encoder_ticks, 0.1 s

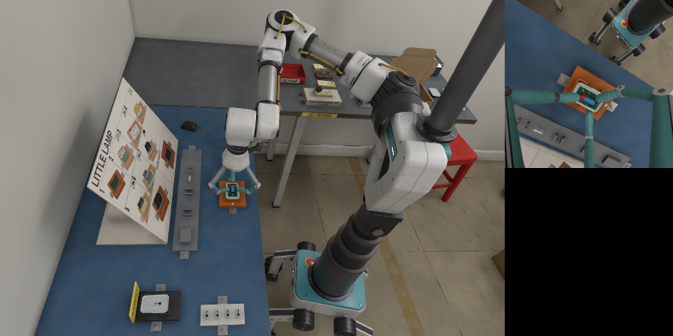R joints 105 29 -108 127 89 -74 -7, 456 -13 20, 0 0 -100, -23 97 0, 30, tips 0 -24 168, 17 10 167, -17 10 168. Torso joints 292. Base. Camera 393 627 864, 1 -67 -74, -98 -15 12
3238,2376,817,3488,3061,1201,1974,30,0,-24,168,17,10,167,-17,10,168,292,0,0,2048

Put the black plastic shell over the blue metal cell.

3256,2379,832,3492,3087,1191,1969,27,0,-21,168,17,9,168,-17,10,167,292,0,0,2048
